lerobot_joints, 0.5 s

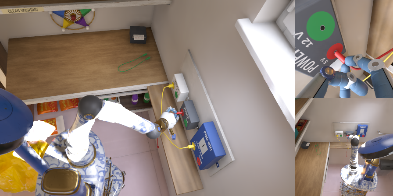R joints 58 10 -30 121 -86 -42 -57, 249 -500 1076, 65 -57 -50, 40 82 -42, 17, tips 0 29 102, 8 6 143, -7 8 143. Torso joints 496. Base. Camera -361 -219 2236, 51 -9 -85, 1 -99 11
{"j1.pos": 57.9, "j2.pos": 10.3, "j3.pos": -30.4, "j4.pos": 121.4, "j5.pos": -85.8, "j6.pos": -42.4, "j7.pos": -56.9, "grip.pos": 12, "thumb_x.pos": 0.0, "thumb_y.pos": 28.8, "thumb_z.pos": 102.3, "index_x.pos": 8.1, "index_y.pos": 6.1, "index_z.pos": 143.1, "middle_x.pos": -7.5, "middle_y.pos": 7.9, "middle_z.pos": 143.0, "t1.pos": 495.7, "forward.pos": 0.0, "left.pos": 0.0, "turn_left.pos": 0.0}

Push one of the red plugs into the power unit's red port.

{"j1.pos": 58.2, "j2.pos": 12.3, "j3.pos": -30.4, "j4.pos": 119.2, "j5.pos": -85.4, "j6.pos": -42.9, "j7.pos": -56.3, "grip.pos": 4, "thumb_x.pos": 0.0, "thumb_y.pos": 28.7, "thumb_z.pos": 102.4, "index_x.pos": -5.9, "index_y.pos": 0.2, "index_z.pos": 134.8, "middle_x.pos": 5.4, "middle_y.pos": 1.7, "middle_z.pos": 135.2, "t1.pos": 495.8, "forward.pos": 0.0, "left.pos": -0.2, "turn_left.pos": 0.0}
